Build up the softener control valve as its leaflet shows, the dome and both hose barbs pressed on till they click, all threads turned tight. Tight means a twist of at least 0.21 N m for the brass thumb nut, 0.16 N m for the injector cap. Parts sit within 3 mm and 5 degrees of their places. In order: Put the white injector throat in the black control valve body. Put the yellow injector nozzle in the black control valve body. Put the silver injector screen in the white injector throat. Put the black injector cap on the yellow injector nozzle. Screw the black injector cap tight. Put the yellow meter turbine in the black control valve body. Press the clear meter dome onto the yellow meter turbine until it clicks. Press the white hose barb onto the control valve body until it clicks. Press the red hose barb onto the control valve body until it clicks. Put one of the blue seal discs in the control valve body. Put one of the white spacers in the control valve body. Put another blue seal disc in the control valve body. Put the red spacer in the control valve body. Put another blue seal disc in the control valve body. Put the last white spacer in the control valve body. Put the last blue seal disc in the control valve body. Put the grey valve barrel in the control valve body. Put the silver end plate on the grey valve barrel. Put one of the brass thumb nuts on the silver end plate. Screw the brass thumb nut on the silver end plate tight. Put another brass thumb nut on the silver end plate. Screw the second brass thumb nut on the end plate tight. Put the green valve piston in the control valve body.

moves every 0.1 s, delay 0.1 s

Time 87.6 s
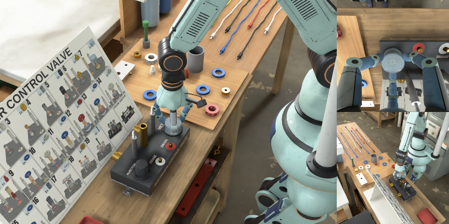C545 R505747486502600499416501445043t500470645i527515646m476514646e553613489

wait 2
R500497500t500513495i483490493m517490492
R500496500t500501500i499500500m501500500
R500495500t500498500i502501500m498501500
R500494500t500496500i503502500m497502500
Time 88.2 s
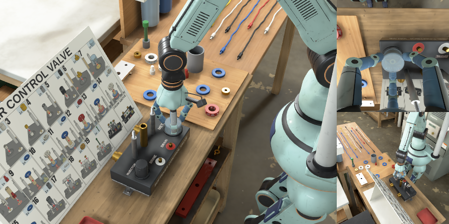C545 R505746486502600499416501445047t500468646i528516647m474515647e553612489

R500491500i503502499m497502499
R500490500t500498500m498501500
R500491500i501501500m496502500
R500492500t500499501i501501501m496502501
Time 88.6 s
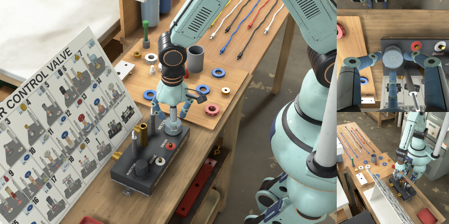C545 R505742486502600499416501445053t500465646i531518646m472516646e556610490

Rt500498501
hold
R500500500t500499500m499501500
hold
Rt500506500i495497500m506497500
R500499500t500508500i493496500m507496500
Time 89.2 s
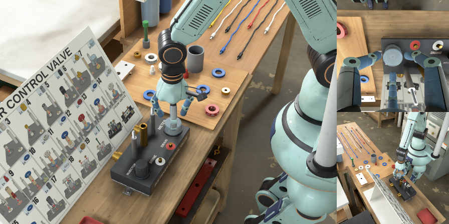C545 R505741486502600499416501445057t500463647i532518647m468518647e557610490

R500497502t500508498i491495497m509495497
R498493511t500504500i496498500m504498500
R495490523t500504499i495497499m505497499
R492491537t500513496i485491494m515491494
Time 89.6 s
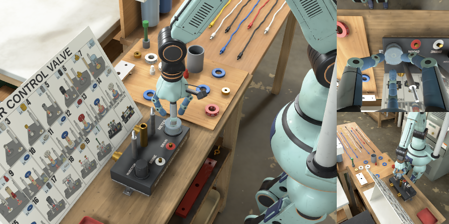C545 R504739488502600499416501445040t500472646i524514645m476514645e558609490

R490495548501500501500t500503499i496498499m504498499
R489499553t500511496i486492494m514492494
R489501552t500494503i507504504m493504504
R488503552
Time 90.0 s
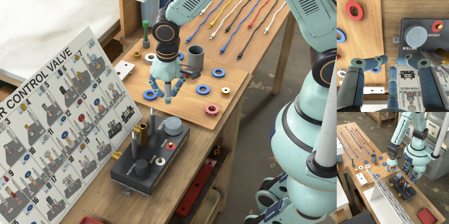C545 R500737510501600499416500445017t500481643i513508642m487508642e557611501

R488505553
R489506553
R489507553501500501500
R489508551
